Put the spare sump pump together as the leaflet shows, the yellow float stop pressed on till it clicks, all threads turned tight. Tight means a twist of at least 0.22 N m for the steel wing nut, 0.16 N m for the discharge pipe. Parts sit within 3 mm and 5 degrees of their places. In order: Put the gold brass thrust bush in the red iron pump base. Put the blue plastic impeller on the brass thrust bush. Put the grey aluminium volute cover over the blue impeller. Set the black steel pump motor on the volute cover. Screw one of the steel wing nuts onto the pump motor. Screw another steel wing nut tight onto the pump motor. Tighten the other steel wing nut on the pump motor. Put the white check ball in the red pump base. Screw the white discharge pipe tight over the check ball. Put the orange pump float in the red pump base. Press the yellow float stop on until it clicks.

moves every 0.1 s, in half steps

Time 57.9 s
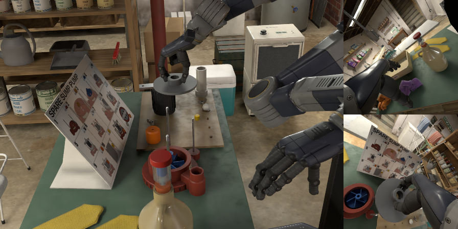C530 R497621516500600501408500539036t515521624i524572626m505571626r490543556l478542551e529596578 L545616385476596487595526516096t515512623i521394624m504394625r487393622l472396602e553608450

R481428420498472501500e444398463
R480440421498470501500e455394466
R481466425498470501500t501521494m501489496e472426469
R486516438500478500500e489480472
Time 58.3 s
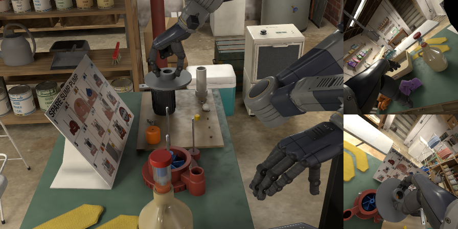C530 R493609498499600500402499518036t515521624i524572626m506571626r490543556l478542551e520576570 L545616385476596487595526516096t515512623i521394624m504394625r487393622l472396602e553608450

R490564456500486500500e501522479
R494592478e510544493
R497604495e514552502
R501608502e520560504
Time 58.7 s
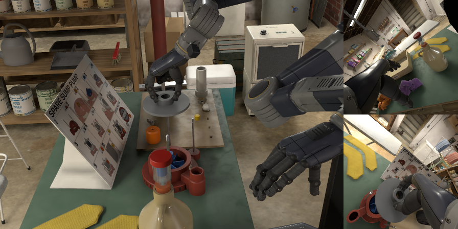C530 R491627492500600501401500512036t515521624i524572626m506571625r490543556l478542551e521583567 L545616384476596487595526516096t515512623i521394624m504394625r487393622l472396602e553608450

R502606504e524564504
R502604504e524556504
R504604503e522546500
R504598503e521540497
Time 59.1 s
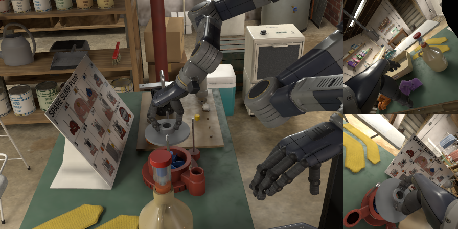C530 R490651492500600500401500512036t515521624i524572626m506571625r490543556l478542551e526595567 L545616385476596487595526516096t515512623i521394624m504394625r487393622l472396602e553608450

R504586503e519536493
R503564501e514526493
R503540501e508516494
R501516502e504506498
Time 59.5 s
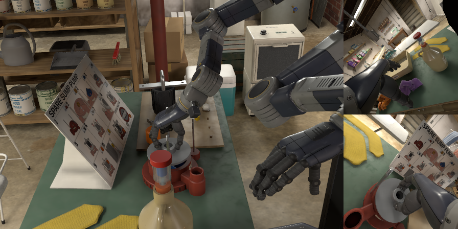C530 R490666492500600500401500512036t515521624i524572626m506571625r490543556l478542551e529601566 L545616385476596487595526516096t515512623i521394624m504394625r487393622l472396602e553609450

hold
hold
R503496501
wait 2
R503498501
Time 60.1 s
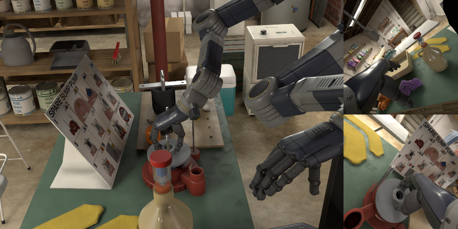C530 R490667492500600500401500512036t515521624i524572626m506571625r490543556l478542551e529601566 L545616385476596487595526516096t515512623i521394624m504394625r487393622l472396602e553608450

R504502503498500501500
R504506505
R503506505496500502500
R502506504
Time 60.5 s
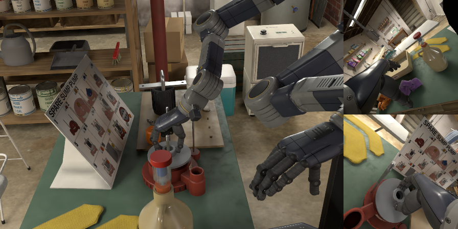C530 R491669493499600498401499512036t515521624i524572626m506571625r490543556l478542551e530602567 L545616385476596487595526516096t515512623i521394624m504394625r487393622l472396602e553608450

R504506503
R503508501
R501508502
R503506501
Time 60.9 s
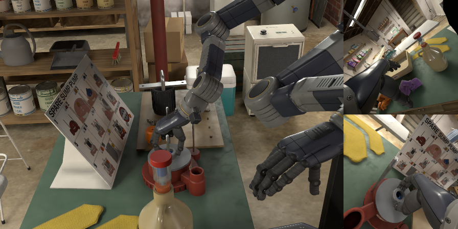C530 R491672493499600498401499512036t515521624i524572626m506571625r490543556l478542551e531603567 L545616385476596487595526516096t515512623i521394624m504394625r487393622l472396602e553608450

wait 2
Rt502518496i499490497m500491497
R501502502t501508499i500496499m500496499
Rt500499500i500501500m500501500
Rt500499500i500502500m500502500
